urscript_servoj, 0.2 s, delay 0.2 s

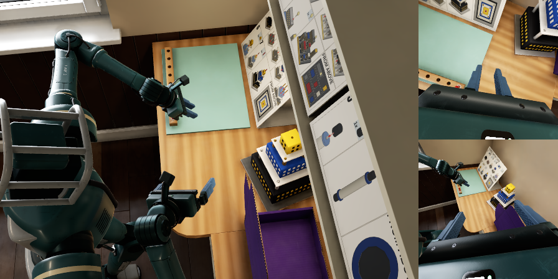R joints 84 38 -31 128 -90 89 8, 364 -61 516, 46 69 -56, 89 -32 33, 110. L joints 38 88 -52 129 -131 57 57, 434 366 190, 60 4 -80, 6 -100 -1, 28. Torso joints 410. Base. Camera 329 -590 1623, 8 50 -86, 98 -19 -1
servoj([1.4599, 0.6567, -0.5398, 2.2381, -1.5665, 1.5517, 0.1481]) # right
rq_move(0) # right
servoj([0.6710, 1.5336, -0.9147, 2.2556, -2.2833, 0.9930, 0.9868]) # left
rq_move(189) # left
set_torso([0.410])
set_base([0.000, 0.000, 0.0000])

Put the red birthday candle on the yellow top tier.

servoj([1.4613, 0.6559, -0.5410, 2.2378, -1.5673, 1.5526, 0.1490]) # right
servoj([0.5392, 1.8434, -1.1391, 2.2694, -2.4424, 0.5411, 1.0705]) # left
